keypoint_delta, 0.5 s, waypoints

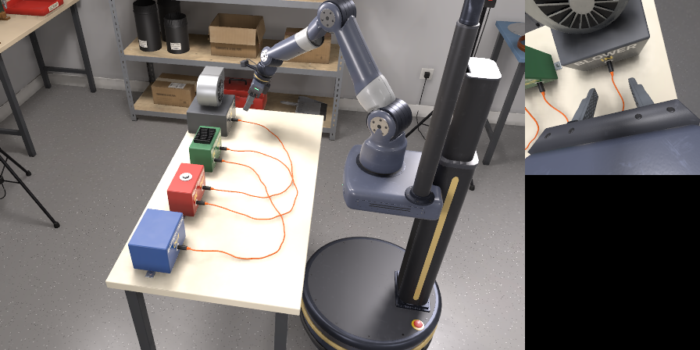R -51 911 1623, -41 91 8, 16 -1 99, 59. Camera 1824, 0 62 79, 100 -1 0

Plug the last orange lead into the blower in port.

R562444490499500495501500504
